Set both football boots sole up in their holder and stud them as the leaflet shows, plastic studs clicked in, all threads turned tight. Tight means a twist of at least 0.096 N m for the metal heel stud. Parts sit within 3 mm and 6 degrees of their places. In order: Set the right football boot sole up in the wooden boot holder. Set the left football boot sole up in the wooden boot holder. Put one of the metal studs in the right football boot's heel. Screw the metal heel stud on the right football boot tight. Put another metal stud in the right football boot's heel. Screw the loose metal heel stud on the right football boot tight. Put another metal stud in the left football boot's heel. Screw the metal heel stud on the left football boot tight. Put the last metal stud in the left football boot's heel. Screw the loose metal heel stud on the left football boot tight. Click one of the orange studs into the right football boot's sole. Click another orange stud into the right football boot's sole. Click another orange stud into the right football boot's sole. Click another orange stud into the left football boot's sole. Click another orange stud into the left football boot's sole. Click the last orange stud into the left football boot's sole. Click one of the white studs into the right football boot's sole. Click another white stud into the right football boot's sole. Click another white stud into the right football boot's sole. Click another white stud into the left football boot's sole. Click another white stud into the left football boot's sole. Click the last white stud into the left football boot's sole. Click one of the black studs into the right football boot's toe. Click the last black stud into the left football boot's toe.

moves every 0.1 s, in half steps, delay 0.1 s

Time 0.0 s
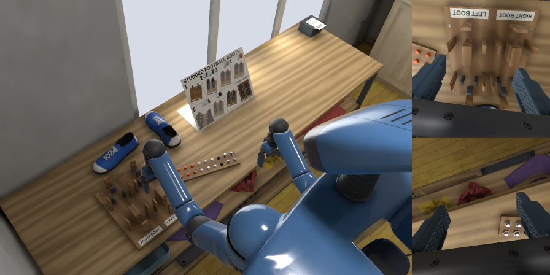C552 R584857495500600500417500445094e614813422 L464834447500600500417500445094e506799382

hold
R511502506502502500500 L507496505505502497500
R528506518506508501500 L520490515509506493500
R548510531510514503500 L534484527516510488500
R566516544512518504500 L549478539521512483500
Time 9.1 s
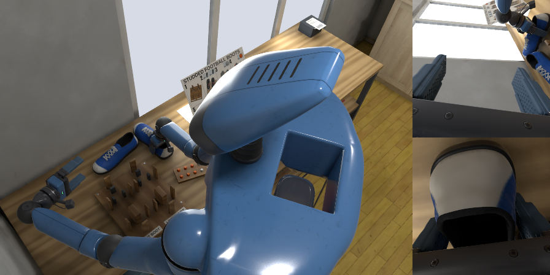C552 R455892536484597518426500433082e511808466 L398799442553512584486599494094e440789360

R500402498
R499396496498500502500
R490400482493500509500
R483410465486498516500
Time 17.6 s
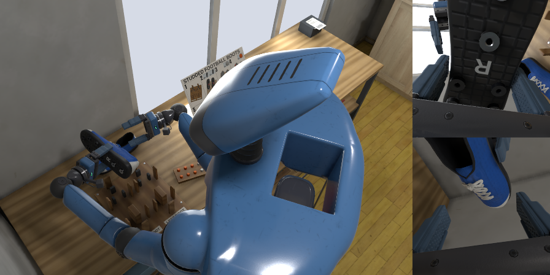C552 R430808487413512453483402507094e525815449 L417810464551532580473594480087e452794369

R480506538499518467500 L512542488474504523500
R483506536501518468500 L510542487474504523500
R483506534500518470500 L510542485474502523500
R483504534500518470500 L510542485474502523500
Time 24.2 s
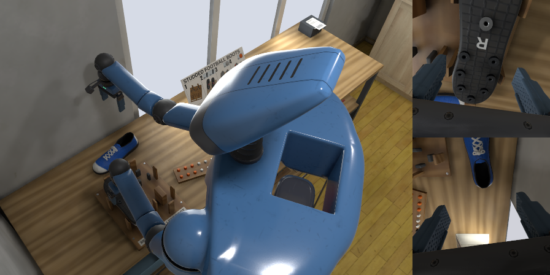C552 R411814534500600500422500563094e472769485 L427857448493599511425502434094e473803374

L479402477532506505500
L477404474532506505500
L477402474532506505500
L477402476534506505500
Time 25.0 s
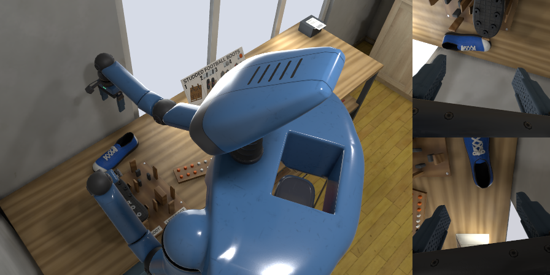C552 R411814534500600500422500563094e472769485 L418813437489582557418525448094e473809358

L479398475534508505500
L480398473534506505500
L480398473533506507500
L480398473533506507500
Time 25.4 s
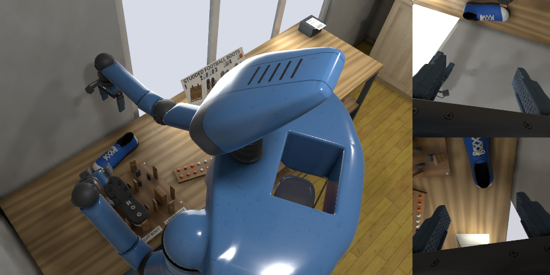C552 R411814534500600500422500563094e472769485 L413791431490564576415534460094e467808354

L480398473534506505500
L480396473534506505500
L480398473534506505500
L480398471533506507500
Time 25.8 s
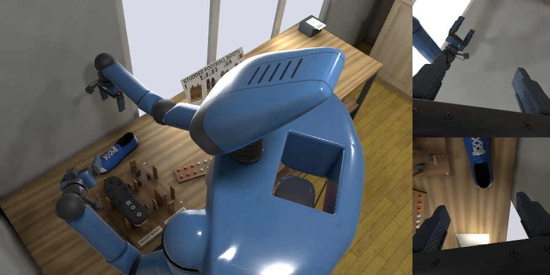C552 R411814534500600500422500563094e472769485 L408768425491542590412538473094e459805351

L480396471533506507500
L482402471532506505500
L484410473530506504500
L487430480524504503500
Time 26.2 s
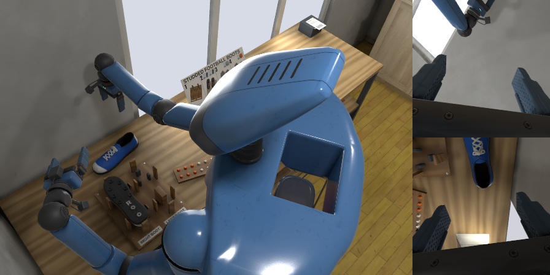C552 R411814534500600500422500563094e472769485 L404745419494518598409539487094e450801348

L492454487516502502500
L497476493
L500492498504500501500
hold
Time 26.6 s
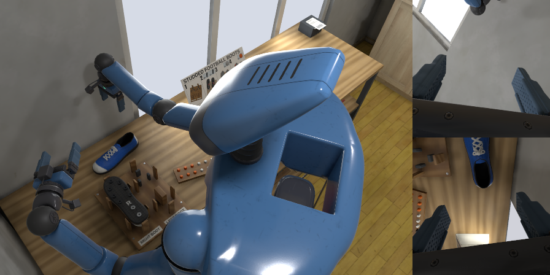C552 R411814534500600500422500563094e472769485 L402734415496506600408539494094e446798346

L500500500500500500500
L500500500
R500504500 L500506500
R500514500e500514500 L500514500e500514500
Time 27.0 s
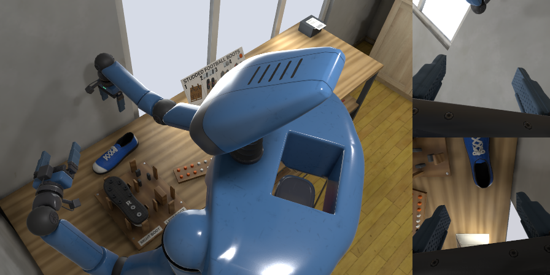C552 R411814534500600500422500563094e472769485 L402734416496505600408539495094e446798346

R502524500e500526500 L502524500e498526500
R500532500e500536500 L500532500e498534500
R500538500e500538500 L500538500e500540500
R500548500e500542498 L500548500e504544499
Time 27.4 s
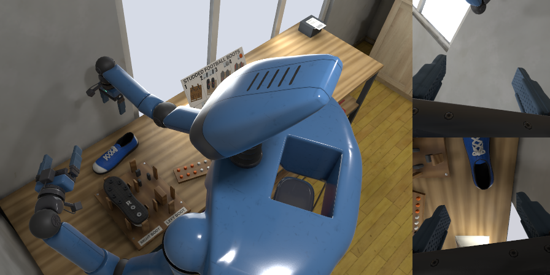C552 R411819534500600500422500563094e472774485 L402740415496505600408539495094e446803346

R500550500e500542498 L500550500e506546499
R500546498e500542500 L502546498e504544499
R502540498e500542500 L502540498e500542500
R502538500e500540500 L500538500e498540500
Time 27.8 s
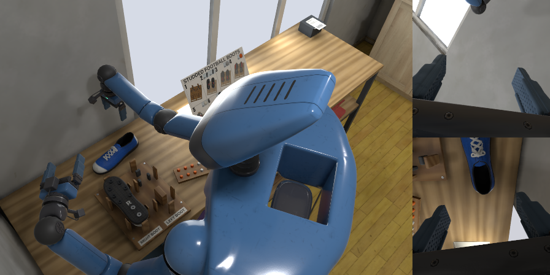C552 R411830534500600500422500563094e472783485 L402750416496505600408539495094e448813346

R500536500e500538500 L500536500e498538502
R500538500e500538500 L500538500e500538500
R500538500e500538500 L500538500e500538500
R500536500e500538500 L500536500e498538500
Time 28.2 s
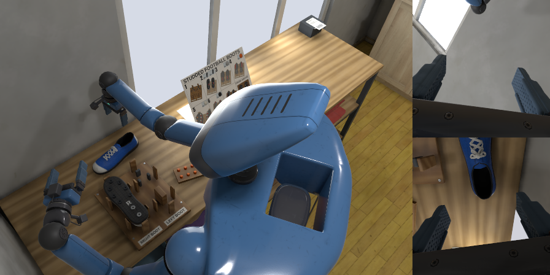C552 R411838534500600500422500563094e472792485 L402759416496505600408539495094e447822346

R500538500e500540500 L502538498e500540500
R500538500e500540500 L502538498e500540500
R502540498e500540500 L500540500e500540500
R502536498e500540500 L500538500e500538500
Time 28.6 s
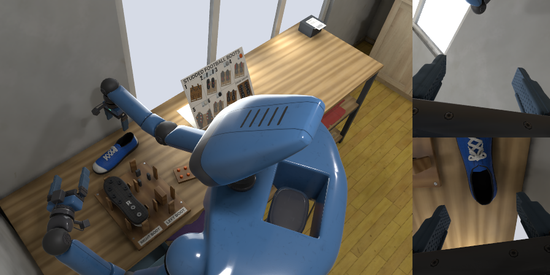C552 R411847534500600500422500563094e472801485 L402768415496505600408539495094e447831346

R500538500e500538500 L500538500e500540500
R500538500e500538500 L502538500e500540500
R500538500e500538500 L502538500e500540500
R500536500e500538500 L500538500e498538500
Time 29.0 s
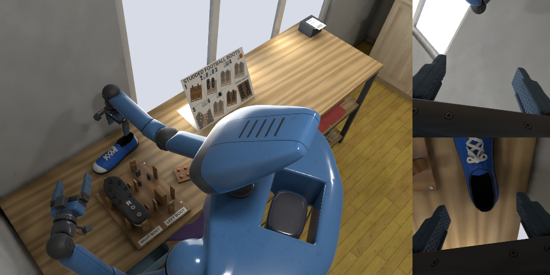C552 R411856534500600500422500563094e472810485 L402777416496505600408539495094e448840346

R500538500e500540500 L500538498e498538500
R500540500e500540500 L500538498e500540500
R502540500e500540500 L500540500e500540500
R502538500e500540500 L500538500e500540500
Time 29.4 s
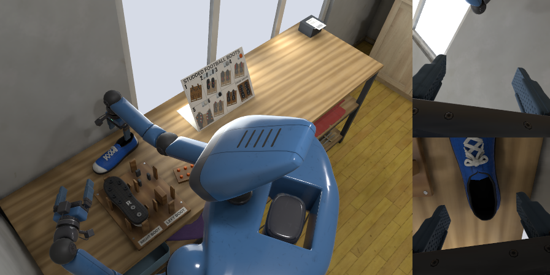C552 R411865534500600500422500563094e472819485 L402785415496505600408539495094e447849346

R500534500e500538500 L502534500e496536501
R500524498e498534500 L502524500e492532503
R500512498e498522500 L500514500e494520501
R500504500
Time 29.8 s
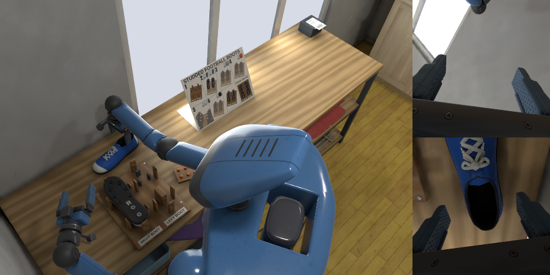C552 R411872534500600500422500563094e472827485 L402793416496505600408539495094e447857346

hold
hold
hold
hold
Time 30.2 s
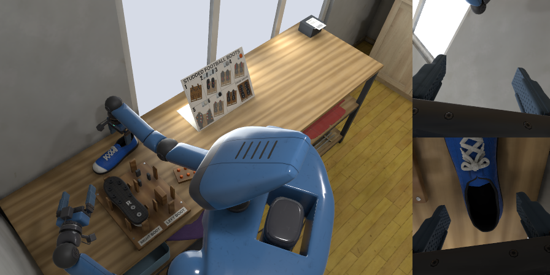C552 R411873534500600500422500563094e472828485 L402793415496505600408539495094e446857346

R502502500
R504502501
hold
R502500500
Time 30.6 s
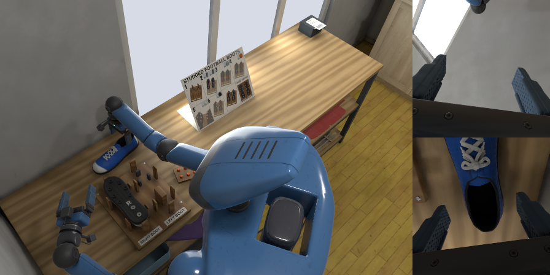C552 R411873534500600500422500563094e473828485 L402794416496505600408539495094e446857346

R502500500
hold
R500504500 L502498498
R500520498502502500500 L510482489503502505500
R500538498 L515462478506504511500
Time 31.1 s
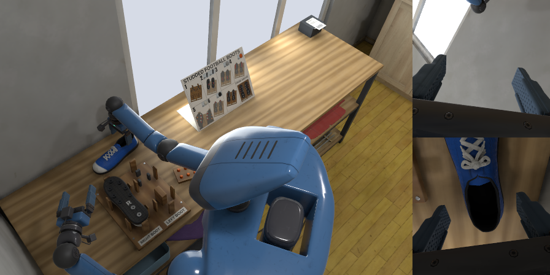C552 R411874534500600500422500563094e473829485 L402793415497505600408538495094e446857346

R500550500 L521444467512506516500
R500554500 L528436462514508516500
R500554500 L525446465510506514500
R500552500500502500500 L518460476508504511500
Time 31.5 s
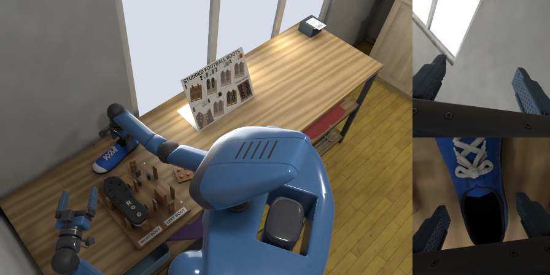C552 R411885534500600500423500563094e474831484 L407781408501497600404528502094e442855343

R500546500 L508478489
R500540500
R500534500 L500500500
R502526500
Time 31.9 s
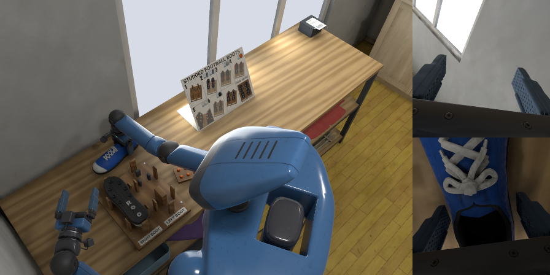C552 R411896534500600500423500564094e473831484 L409777406502494600403524504094e440853342

R500512500
R500504500
hold
R502498500500500500460
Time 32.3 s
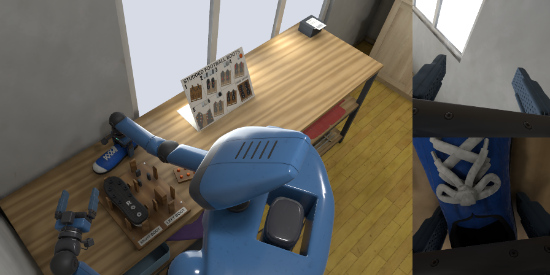C552 R411898534500600500423500564094e473830484 L409777406502494600403524504094e440853342

R502498500500500500460
R500500500500500500460
hold
R500500498500500500460
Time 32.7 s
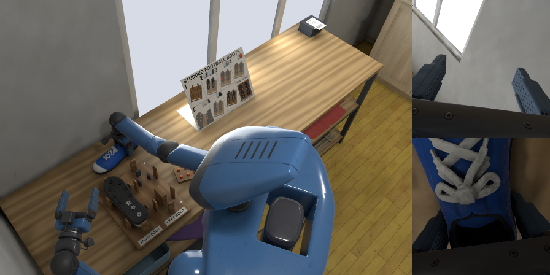C552 R412898534500600500423500564082e473830484 L409777406502494600403524504094e440853342

R500498498500500500490
R500496500502500500490
R500478500502500500490
R500454500
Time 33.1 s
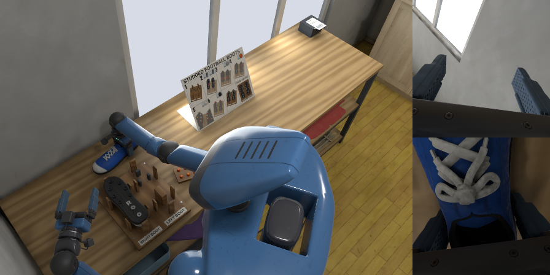C552 R412898534500600501423500564082e473831484 L409777406502494600403524504094e440853342

R500432500500500502500
R500414500501500504500
R500402500503500507500
R495396495503500508500
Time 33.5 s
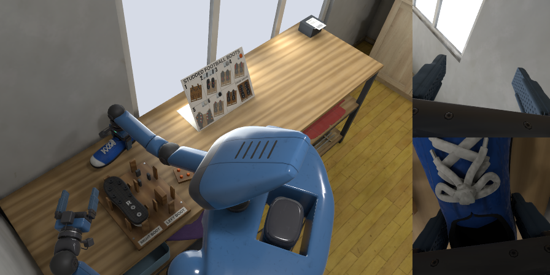C552 R411882534498600503423497564082e474833483 L409777406503494600403524504094e440853342

R479404477496500514500
R458418455485500518500
R442438439477500521500
R433456430472500522500
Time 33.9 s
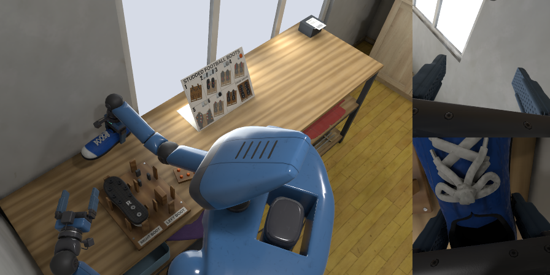C552 R405862527487599497424492564082e473831483 L409777406503494600403524504094e440853342

R434464424471500522500
R439460420469500522500
R445456419467500521500
R449452418467500521500
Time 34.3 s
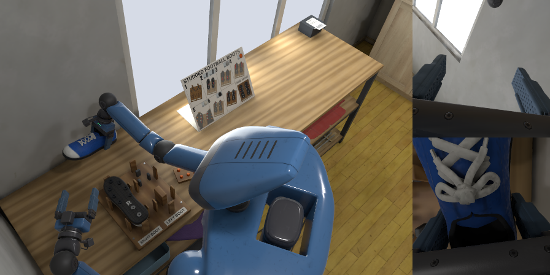C552 R391854510471593475425494566082e469827482 L408777406502494600403524504094e440853342

R456448417467498519500
R462446416467498517500
R468444416465496517500
R474442417463496517500
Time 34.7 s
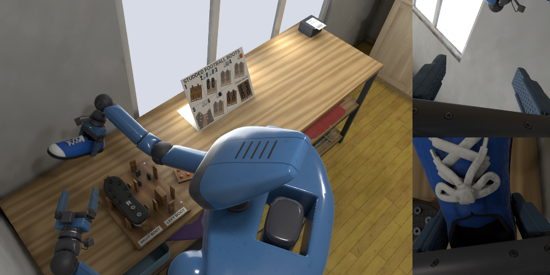C552 R381843492460579454425500566082e467826479 L409777406502494600403524504094e440853342

R482438418463494515500
R490436418466492513500
R498434419466492513500
R506434420464490511500
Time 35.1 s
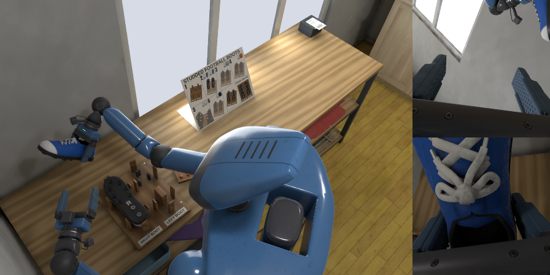C552 R377830474455559433421509561082e466828476 L409777406502494600403524504094e440853342

R513436423464488509500
R521434426464486509500
R531434428466484509500
R540436431467482507500
